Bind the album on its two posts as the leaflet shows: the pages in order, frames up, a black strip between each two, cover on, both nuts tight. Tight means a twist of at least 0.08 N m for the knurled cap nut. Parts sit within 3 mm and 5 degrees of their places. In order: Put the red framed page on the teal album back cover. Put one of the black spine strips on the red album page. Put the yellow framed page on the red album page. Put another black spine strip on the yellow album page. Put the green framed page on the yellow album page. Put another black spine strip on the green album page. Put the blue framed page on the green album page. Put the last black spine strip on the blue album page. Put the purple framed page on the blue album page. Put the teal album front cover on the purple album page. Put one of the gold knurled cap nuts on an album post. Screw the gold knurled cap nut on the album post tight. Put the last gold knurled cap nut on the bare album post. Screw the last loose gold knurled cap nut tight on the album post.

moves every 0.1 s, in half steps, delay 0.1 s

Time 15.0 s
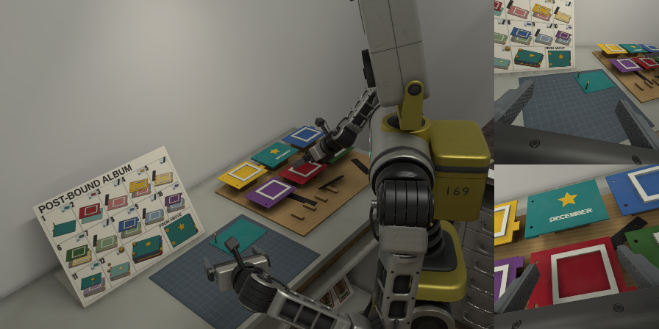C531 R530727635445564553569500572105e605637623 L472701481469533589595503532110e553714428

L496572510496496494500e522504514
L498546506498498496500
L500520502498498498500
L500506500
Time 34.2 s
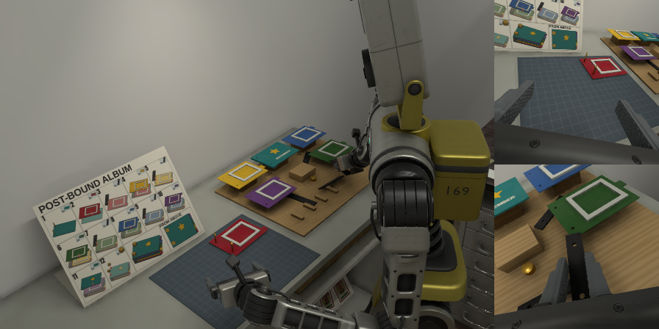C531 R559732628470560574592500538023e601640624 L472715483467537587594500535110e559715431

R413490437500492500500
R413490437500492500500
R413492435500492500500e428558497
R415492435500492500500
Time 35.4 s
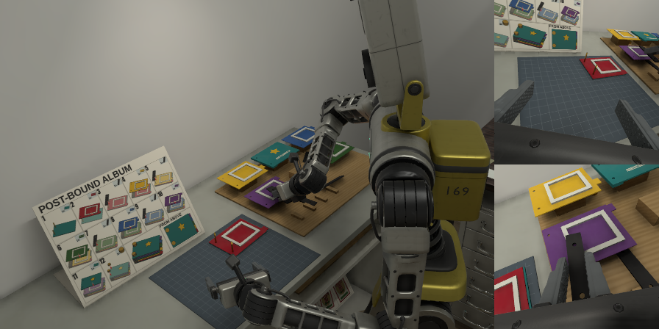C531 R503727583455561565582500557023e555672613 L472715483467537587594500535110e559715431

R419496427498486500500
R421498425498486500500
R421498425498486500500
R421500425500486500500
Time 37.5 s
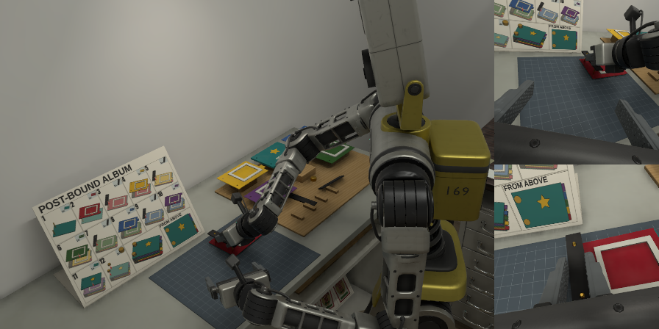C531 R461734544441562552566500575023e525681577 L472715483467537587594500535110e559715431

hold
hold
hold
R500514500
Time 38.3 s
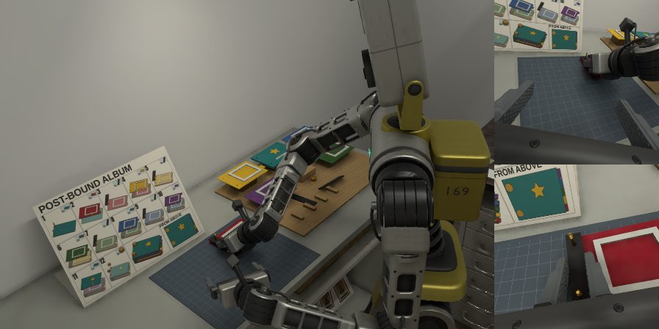C531 R461741544441562552566500576023e526683575 L472715483467537587594500535110e559715431

R500506500
hold
hold
hold
R500502500498500498504
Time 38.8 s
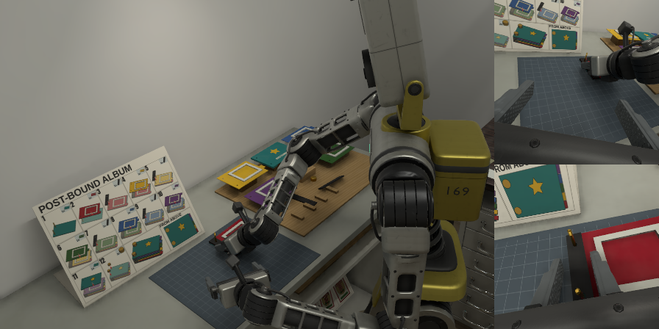C531 R461742544441561552566500575037e526683574 L472715483467537587594500535110e559715431

hold
hold
hold
R500480500
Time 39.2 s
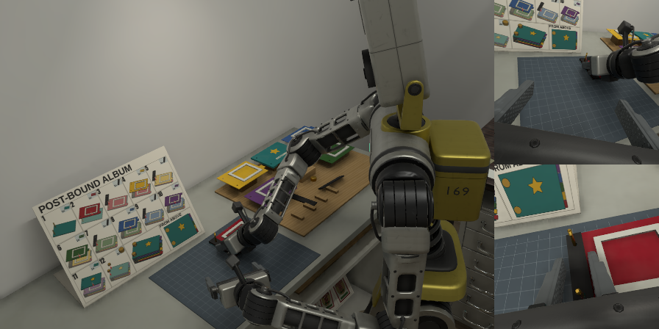C531 R461742544441562552566500575031e526683575 L472715483467537587594500535110e559715431

R500458502
R502436514
R504428530500500502513
R511448562
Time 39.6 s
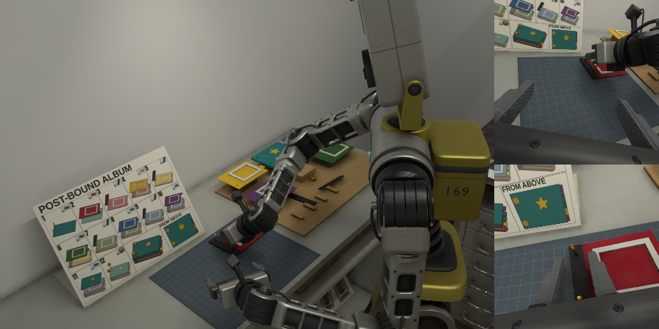C531 R461732546441562551566500576031e525680578 L472715483467537587594500535110e559715431

R517474590502502500523
R519486604
R519486606500502500534
R521486606
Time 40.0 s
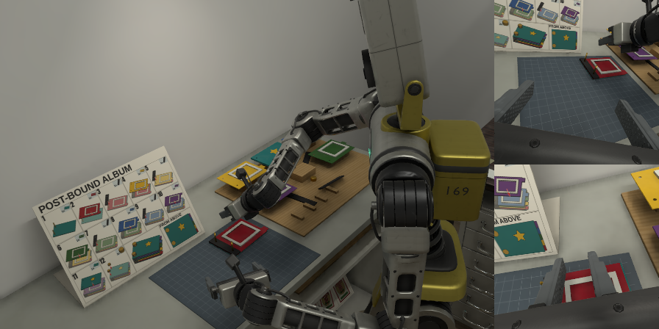C531 R465725565441562552566500575035e532674594 L472715483467537587594500535110e559715431

R521486604500502500524e555464569
R519486604
R519486604500502500510
R521486604
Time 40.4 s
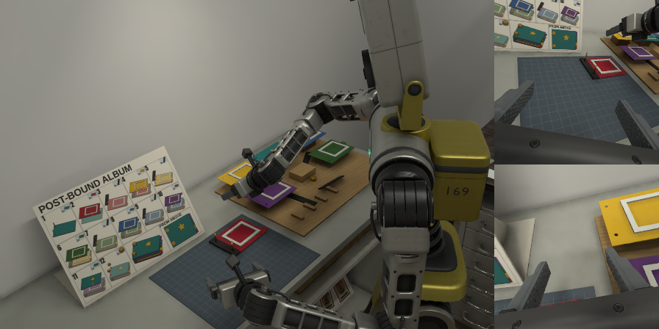C531 R469722588442562553567500574085e544667610 L472715483467537587594500535110e559715431

R521484604500502500510
R521484604502502500500
R519486604502502500510
R519490598500502500500
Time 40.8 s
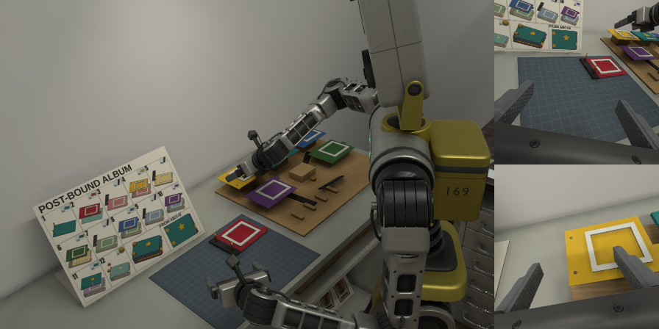C531 R474719611442561554568500573105e559660619 L472715483467537587594500535110e559715431

R517498586500502500500
R511512556
R504522524
R502518506
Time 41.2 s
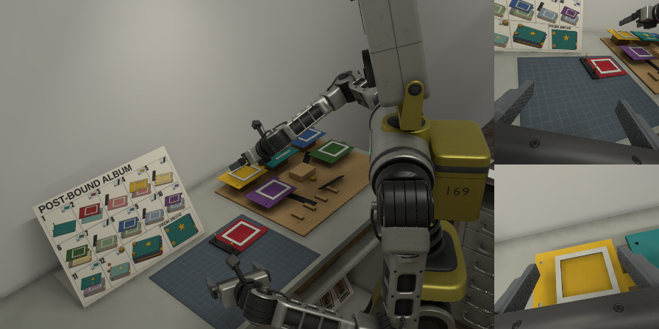C531 R477720626443562554569500573105e568656623 L472715483467537587594500535110e559715431

hold
hold
hold
R500512500
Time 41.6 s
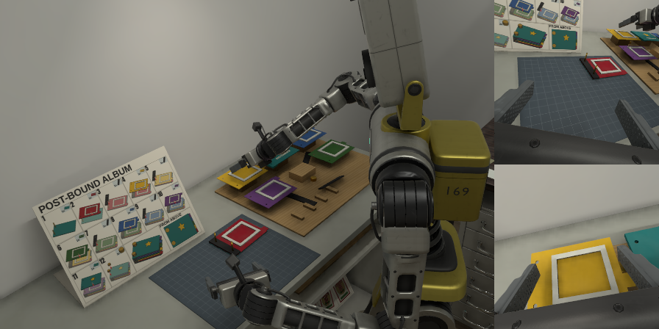C531 R477721627443561554569499573105e568657623 L472715483467537587594500535110e559715431

R500524500500502500500
R500528500
R500526500
R500520502e494502498
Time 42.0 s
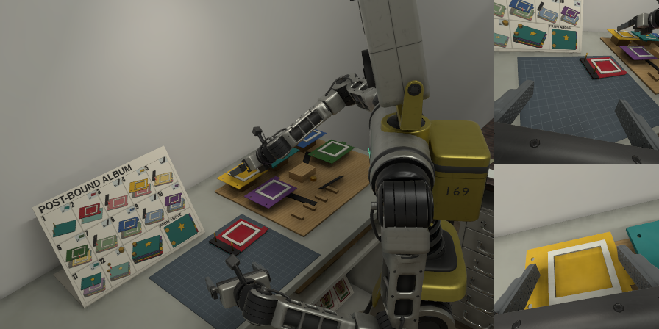C531 R477726627443561555569499572105e567659622 L472715483467537587594500535110e559715431

R500514502e494500498
Re498498500
R500504498498500500500
hold
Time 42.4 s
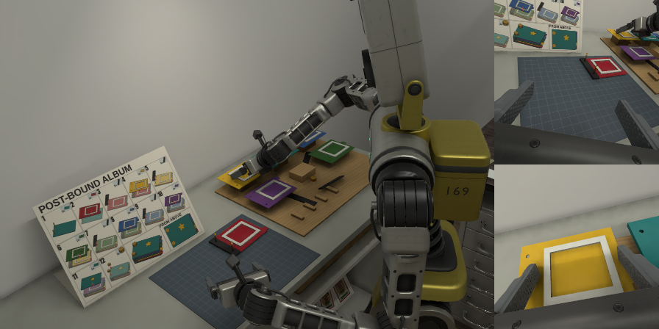C531 R477729627443561555569500572105e566659622 L472715483467537587594500535110e559715431

R500500500500500500473
hold
hold
hold
R500496500
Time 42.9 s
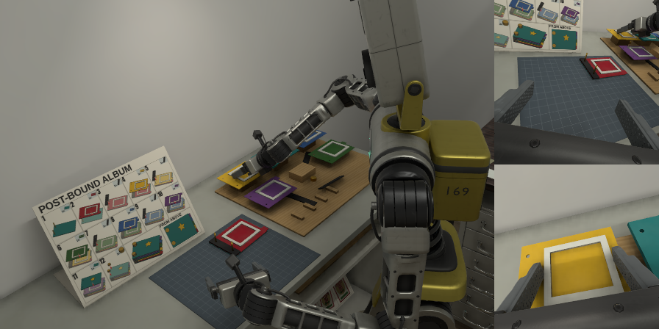C531 R477729627443562555569500572092e566659622 L472715483467537587594500535110e559715431

R500482500
R500466500
R500462500
R500468502
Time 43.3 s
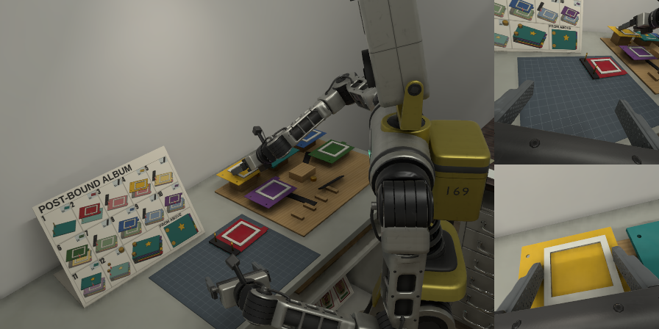C531 R477724627443562555569500572092e567658622 L472715483467537587594500535110e559715431

R500482500
R500494500
hold
hold
R504502478
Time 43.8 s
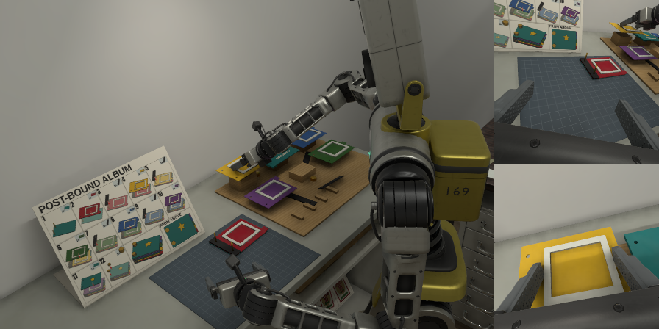C531 R477721627443562555569500572092e568656623 L472715483467537587594500535110e559715431

R506504452
R509506424500498500500
R511508404
R513510394
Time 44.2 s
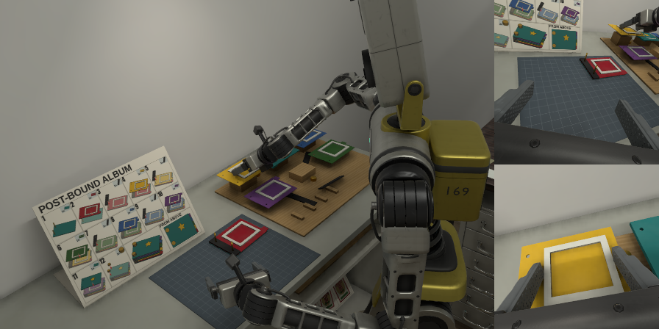C531 R478721617443562554569500573092e566658622 L472715483467537587594500535110e559715431

R513508390500498500500
R513508390e446530469
R513510390500498500500
R513508390
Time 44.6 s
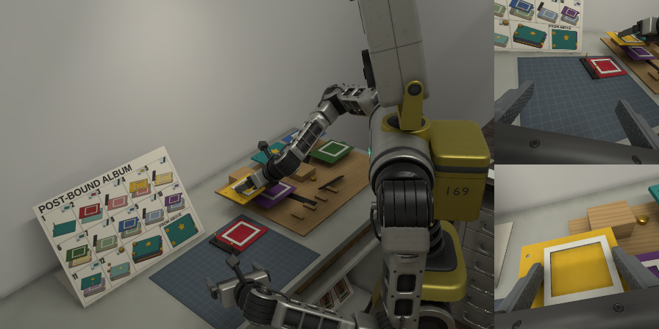C531 R481723593442562553568500573092e556665617 L472715483467537587594500535110e559715431

R515510390500498498500
R513510394
R511512406500498500500
R507520438
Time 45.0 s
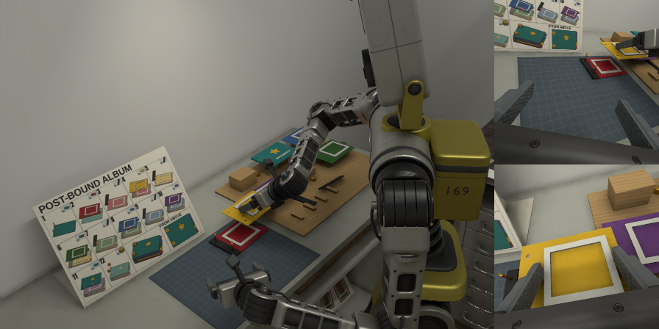C531 R484725569442562553567500574092e543674605 L472715483467537587594500535110e559715431

R504524470500498500500
R502518490
hold
hold
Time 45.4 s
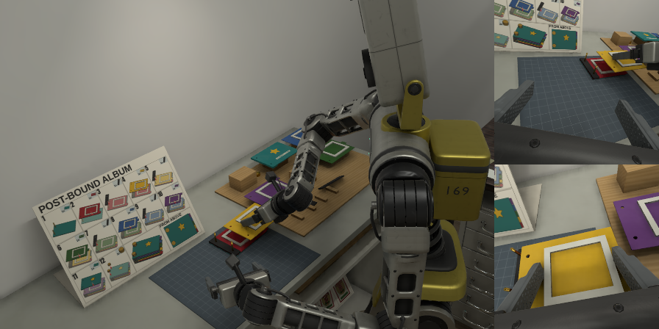C531 R485729560441562552566500575092e540679598 L472715483467537587594500535110e559715431

hold
R480500496
R460500492
R448500488
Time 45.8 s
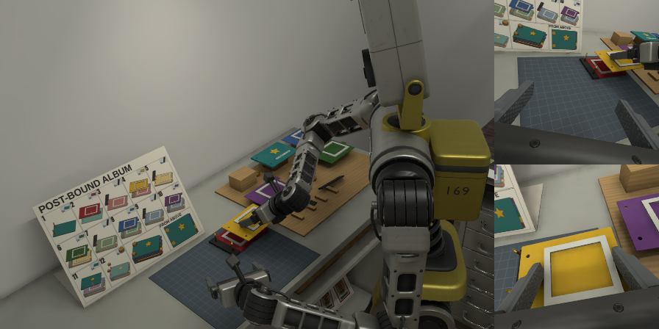C531 R482730560441562552566500575092e539679598 L472715483467537587594500535110e559715431

R448502486
R464506490
R482508496
R494512500
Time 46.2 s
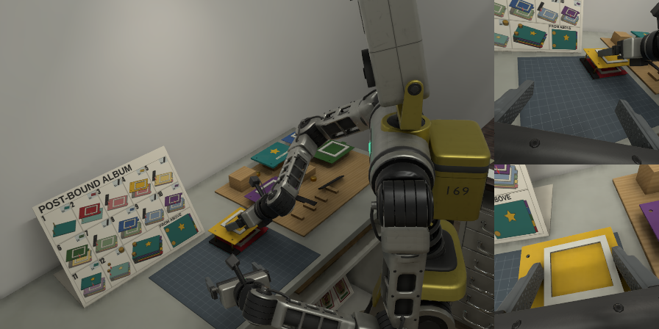C531 R473731558441562552566500575092e534679593 L472715483467537587594500535110e559715431

R500518500
R502520498
R500516500
R500508500
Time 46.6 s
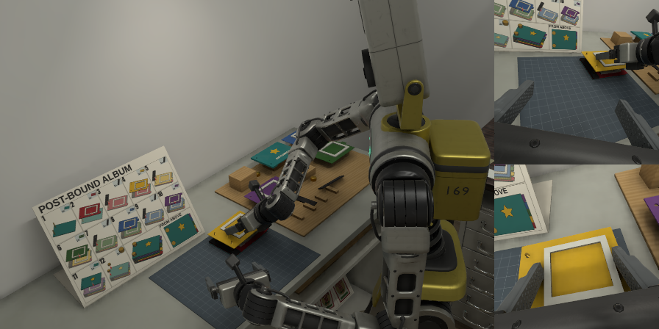C531 R473734558441562552566500575092e535680592 L472715483467537587594500535110e559715431

hold
hold
R500500500
R500502500
R500512500
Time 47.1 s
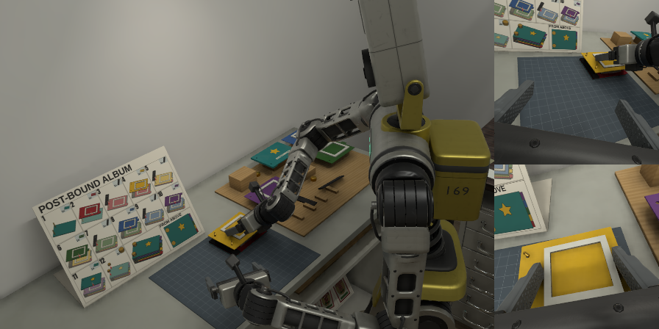C531 R473735558441562552566500575092e535681592 L472715483467537587594500535110e559715431

R500524500e498504494
R500526502
R500520502500500500514
R500512500500500500508
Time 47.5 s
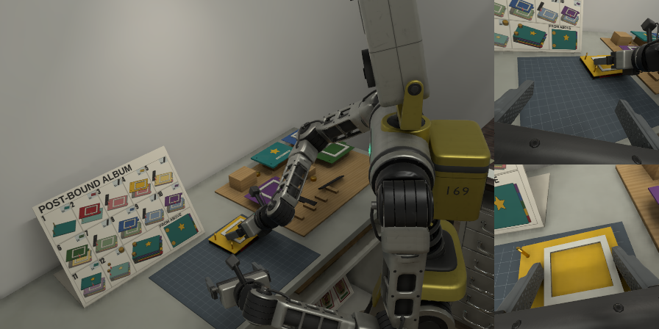C531 R473739558441562552566500575092e535682591 L472715483467537587594500535110e559715431

hold
hold
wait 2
R500478500
R504456502
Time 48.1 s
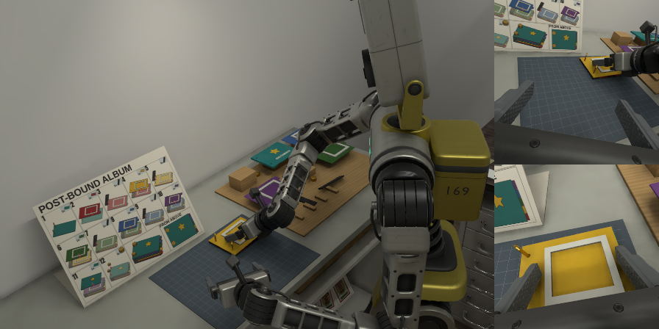C531 R473740558441562552566500575100e535682590 L472715483467537587594500535110e559715431

R514440514
R530440528500500500484
R556464545500498500500
R577492561502498500489
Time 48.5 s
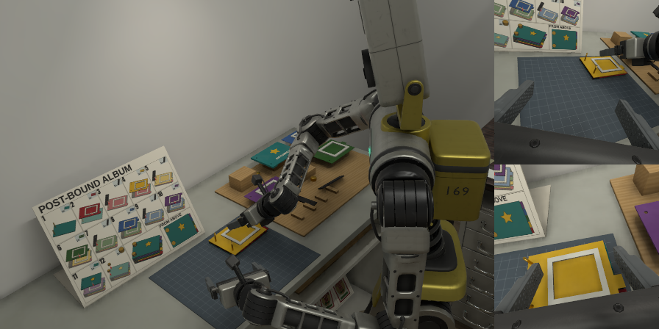C531 R476729561441562552566500575084e536678597 L472715483467537587594500535110e559715431

R585506569502498500500
R585506569500496502488
R587506569500496502500
R587504569502498500489
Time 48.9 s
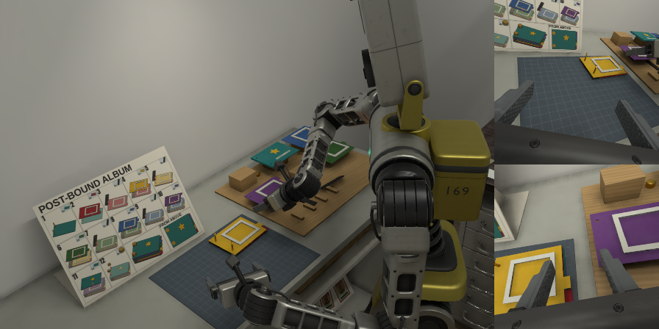C531 R494728575439561550564500577061e552673611 L472715483467537587594500535110e559715431

R587506569502498500500
R585506569500498502488
R581508565500498500500
R571512557502496500500
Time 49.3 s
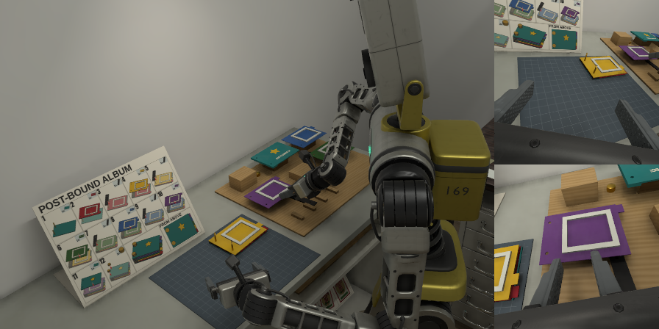C531 R513729590438560549562500578038e573664622 L472715483467537587594500535110e559715431

R546522536
R520528516
R504520506
hold
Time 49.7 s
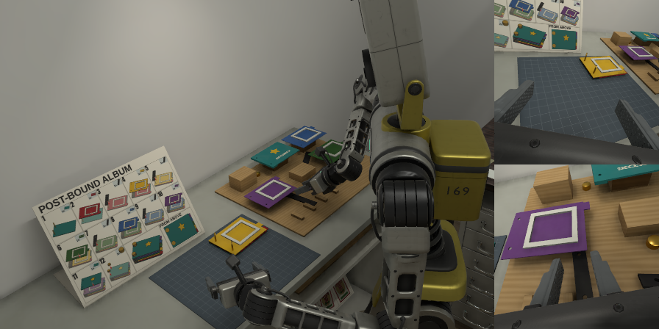C531 R524733598436560549561500579038e584658624 L472715483467537587594500535110e559715431

hold
hold
R498512500500502500500
R498524500500504500500e478516496
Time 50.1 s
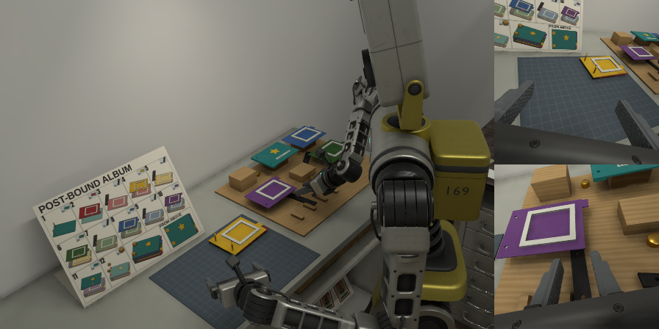C531 R524735598437560549561500579038e584659624 L472715483467537587594500535110e559715431

R498528500500504500500
R498524500500504500500
R500520500
R500514500
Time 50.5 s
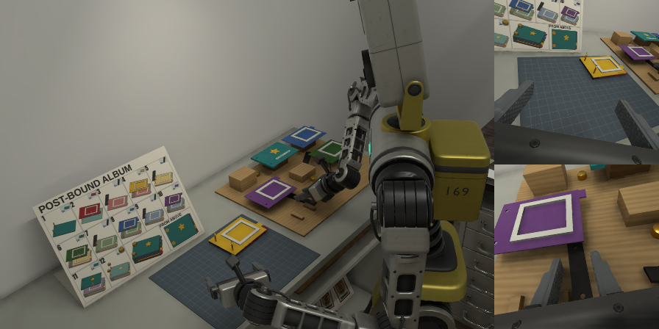C531 R523740598438560551563500577038e579662623 L472715483467537587594500535110e559715431

R500508500
hold
hold
R500500500500500500472
hold
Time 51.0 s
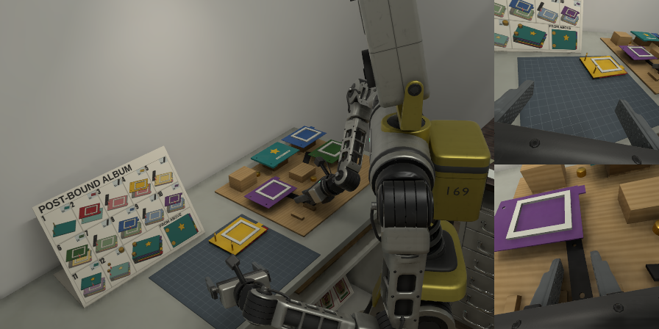C531 R523742598438560551563500577038e579664623 L472715483467537587594500535110e559715431

hold
hold
R500498500
R500488500
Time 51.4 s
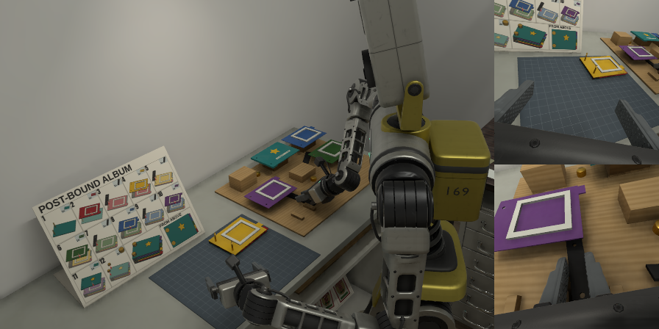C531 R523742598438560551563500577023e579664623 L472715483467537587594500535110e559715431

R502478504
R514482518
R526488532
R528484534
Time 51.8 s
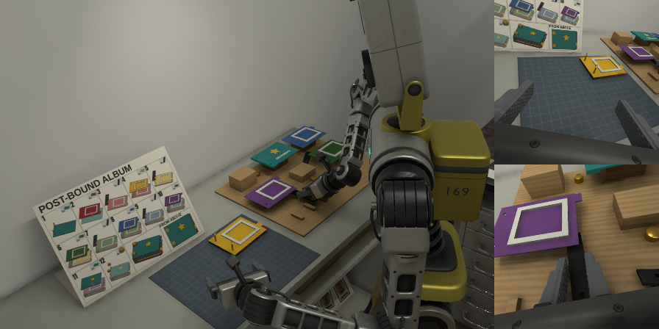C531 R525738601438560551563500577023e582661624 L472715483467537587594500535110e559715431

R522474526
R512468514
R504470506
R500482502
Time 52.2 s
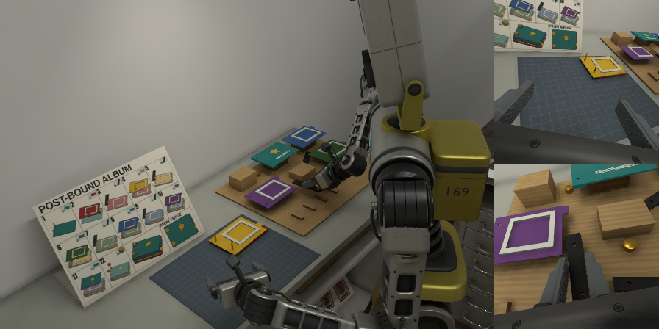C531 R529733606438560551563500577023e590653625 L472715483467537587594500535110e559715431

hold
hold
hold
R486500488
R468498472
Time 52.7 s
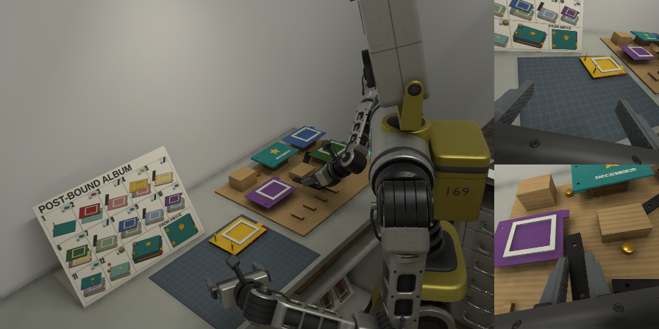C531 R529731606438560551563500577023e591651625 L472715483467537587594500535110e559715431

R450496454
R437494443500502500500
R429494435e410552481
R425494433e406548473
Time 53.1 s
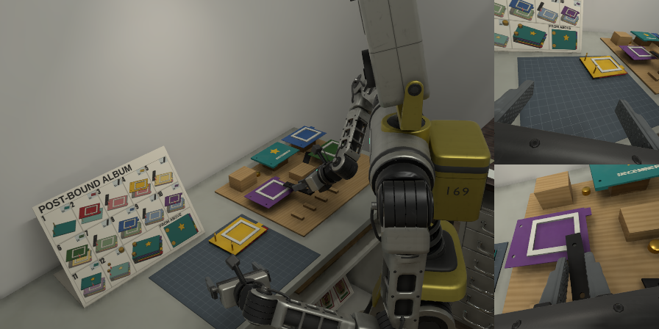C531 R519730597438560551564500577023e580660624 L472715483467537587594500535110e559715431

R423494431e408544465
R425494431498502500500e412542457
R425494431e416536453
R423494433
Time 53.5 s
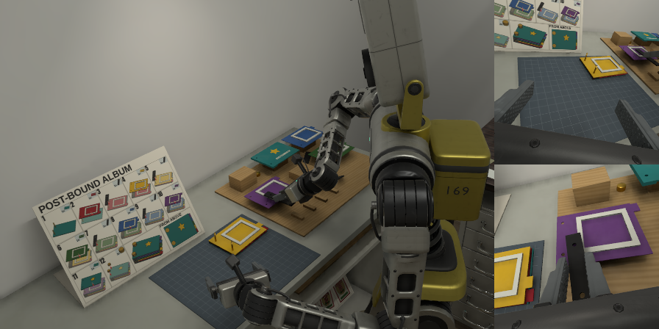C531 R503729582439560552565500576023e560670616 L472715483467537587594500535110e559715431

R425494433500500500500
R425494431
R425494431500502500500
R425494431
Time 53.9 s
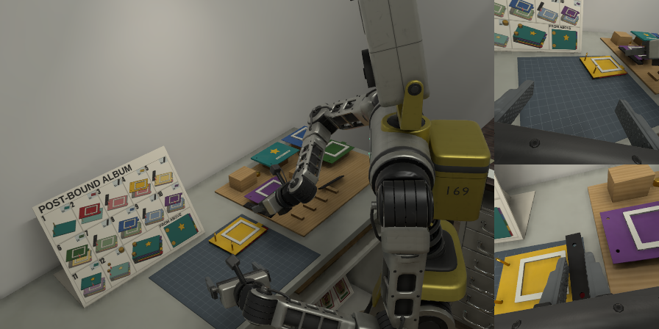C531 R486728567439560552565500576023e543676604 L472715483467537587594500535110e559715431

R425494431
R427494433498500500500
R431498437
R439504445
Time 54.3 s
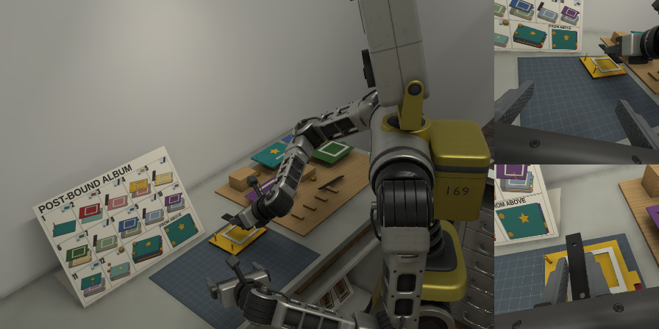C531 R470727552440561553566500575023e530679588 L472715483467537587594500535110e559715431

R464516466500500500500
R486524486
R496518498
hold
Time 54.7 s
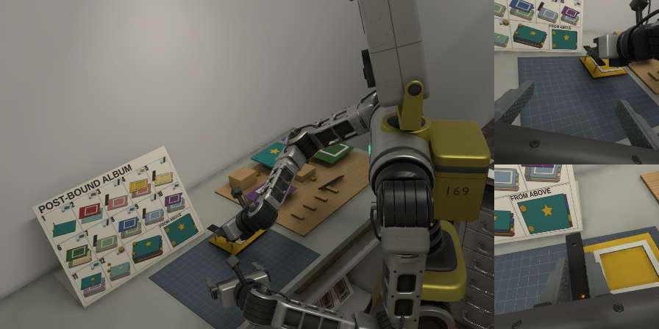C531 R461730544441561553566500575023e525680577 L472715483467537587594500535110e559715431

hold
hold
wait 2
R502506500
R502512500
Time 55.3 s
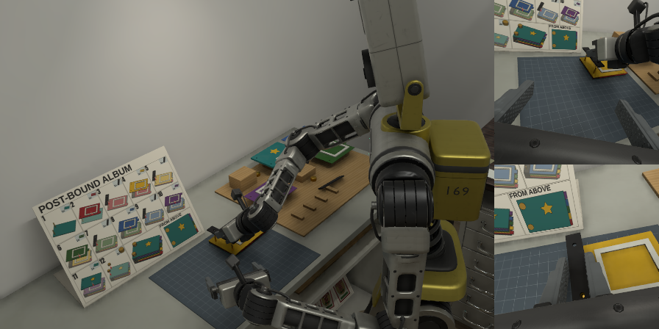C531 R461730544441561553566500575023e525680577 L472715483467537587594500535110e559715431

R500516500
R500516500
R500516500
R500512500
